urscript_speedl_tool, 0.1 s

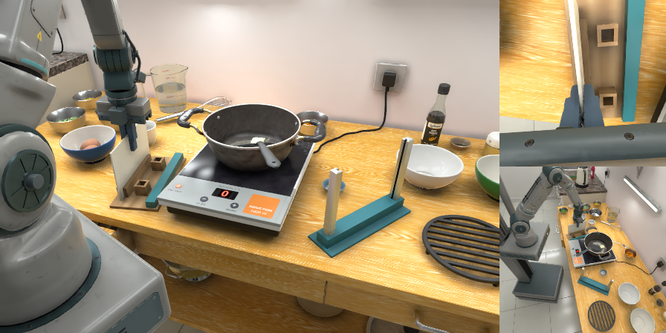R -305 442 788, -6 100 1, 99 6 -14, 3. Base. Camera 552, -2 55 84, 100 3 0

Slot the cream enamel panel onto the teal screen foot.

speedl(in_tool([0.001, -0.008, -0.102, 0.00, 0.00, 0.00]), a=5)
rq_move(255)
set_base([0.000, 0.000, 0.00])
